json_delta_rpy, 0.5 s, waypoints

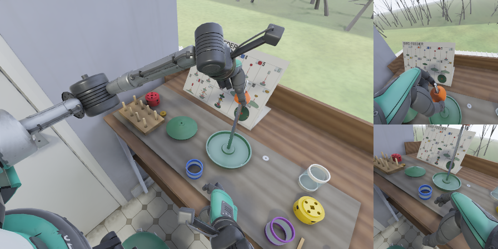R 340 -71 1019, -12 45 -88, 97 26 0, 85, tips 15 -3 124, 24 96 126, 6 97 125, -10 40 66, -22 39 60. L 583 -3 1228, 25 -36 -90, -81 -58 1, 24, tips 15 -19 124, 15 -73 125, 6 -44 65, -10 -42 58, -21 -41 53. Base. Camera 200 -159 1538, 48 47 -74, 69 -73 -1

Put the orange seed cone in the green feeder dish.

{"right": {"position": {"x": -0.6, "y": -0.2, "z": -0.4}, "rotation": {"roll": 0.0, "pitch": -0.1, "yaw": 0.1}, "grip": 0.89, "thumb": {"thumb_x": 0.1, "thumb_y": -0.4, "thumb_z": 0.1}, "index": {"index_x": 0.1, "index_y": -0.3, "index_z": -0.1}, "middle": {"middle_x": 0.0, "middle_y": 0.2, "middle_z": 0.0}, "ring": {"ring_x": 0.0, "ring_y": 0.1, "ring_z": 0.1}, "little": {"little_x": 0.4, "little_y": 0.2, "little_z": -0.8}}, "left": {"position": {"x": 0.0, "y": 0.0, "z": -80.0}, "rotation": {"roll": 0.5, "pitch": -0.4, "yaw": 0.5}, "grip": 0.09, "thumb": {"thumb_x": 0.1, "thumb_y": -7.7, "thumb_z": -1.2}, "index": {"index_x": 0.9, "index_y": 6.7, "index_z": -0.9}, "middle": {"middle_x": 0.0, "middle_y": 0.0, "middle_z": 0.2}, "ring": {"ring_x": -0.5, "ring_y": 0.5, "ring_z": 0.5}, "little": {"little_x": 0.7, "little_y": 0.0, "little_z": 0.4}}, "base": {"forward": 0.1, "left": -0.3, "turn_left": 0.0}}
